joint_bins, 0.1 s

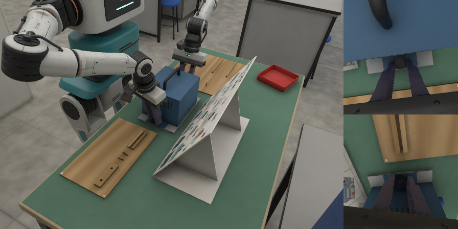R joints 99 53 -117 124 -94 57 -7, 380 -158 29, 6 24 -97, -97 25 0, 27. L joints 79 40 -94 118 80 -69 -10, 375 69 23, 1 -26 -97, -100 -3 0, 27. Torso joints 386. Base. Camera 769 -787 686, -35 68 -65, 87 50 5

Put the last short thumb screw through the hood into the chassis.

128 129 128 128 129 128 126 74 128 128 128 128 128 128 128 54 128 128 128 128
